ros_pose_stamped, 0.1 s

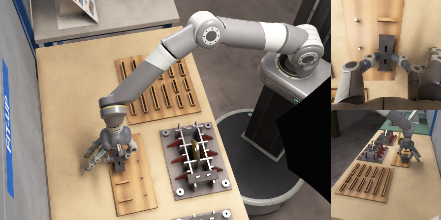R 711 -311 31, 14 13 -98, 80 -59 4, 29, tips 0 -28 175, 30 115 165, 0 24 177, -30 113 166. Base. Camera 1134 242 1477, -41 -33 -85, -66 75 3
pose: {position: {x: 0.7111, y: -0.3106, z: 0.0309}, orientation: {x: -0.887, y: -0.451, z: -0.094, w: 0.026}}
gripper: {position: 0.0292}
thumb: {thumb_x: 0.0000, thumb_y: -0.0282, thumb_z: 0.1750}
index: {index_x: 0.0303, index_y: 0.1153, index_z: 0.1647}
middle: {middle_x: 0.0000, middle_y: 0.0243, middle_z: 0.1775}
ring: {ring_x: -0.0303, ring_y: 0.1133, ring_z: 0.1663}
base: {forward: 0.0000, left: 0.0000, turn_left: 0.000}

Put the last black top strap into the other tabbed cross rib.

pose: {position: {x: 0.7039, y: -0.3071, z: 0.0523}, orientation: {x: -0.896, y: -0.433, z: -0.092, w: 0.025}}
gripper: {position: 0.0146}
thumb: {thumb_x: 0.0000, thumb_y: -0.0039, thumb_z: 0.1654}
index: {index_x: 0.0303, index_y: 0.1074, index_z: 0.1701}
middle: {middle_x: 0.0000, middle_y: -0.0125, middle_z: 0.1598}
ring: {ring_x: -0.0303, ring_y: 0.1058, ring_z: 0.1708}
base: {forward: 0.0000, left: -0.0001, turn_left: 0.000}
